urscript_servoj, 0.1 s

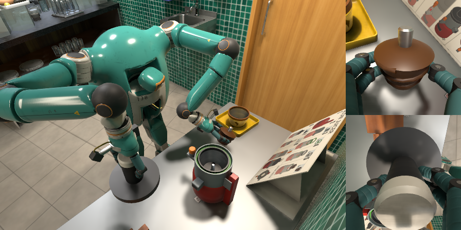R joints 95 73 -70 93 103 -97 -144, 476 -290 322, 0 1 -100, -99 -10 0, 43, tips 0 -30 145, 12 30 146, -12 30 146. L joints 99 29 -118 110 -126 93 83, 449 178 89, 55 54 -64, 79 -57 20, 59, tips 0 39 145, 12 -40 147, -12 -35 146. Torso joints 486. Base. Camera 827 -401 802, -60 46 -65, 64 76 -6
servoj([1.6538, 1.2735, -1.2294, 1.6287, 1.8033, -1.6852, -2.5060]) # right
rq_move(169) # right
set_thumb([0.000, -0.030, 0.145]) # right
set_index([0.012, 0.030, 0.146]) # right
set_middle([-0.012, 0.030, 0.146]) # right
servoj([1.7236, 0.5035, -2.0615, 1.9236, -2.2009, 1.6207, 1.4486]) # left
rq_move(136) # left
set_thumb([0.000, 0.039, 0.145]) # left
set_index([0.012, -0.040, 0.147]) # left
set_middle([-0.012, -0.035, 0.146]) # left
set_torso([0.486])
set_base([0.000, 0.000, 0.0000])

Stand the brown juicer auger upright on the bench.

servoj([1.6574, 1.2771, -1.2270, 1.6316, 1.8049, -1.6873, -2.5047]) # right
rq_move(199) # right
set_thumb([0.000, 0.003, 0.132]) # right
set_index([0.012, 0.001, 0.135]) # right
set_middle([-0.012, 0.003, 0.137]) # right
servoj([1.7283, 0.4121, -2.1483, 1.9196, -2.2655, 1.6884, 1.4682]) # left
rq_move(165) # left
set_thumb([0.000, 0.016, 0.140]) # left
set_index([0.012, -0.023, 0.145]) # left
set_middle([-0.012, -0.015, 0.142]) # left
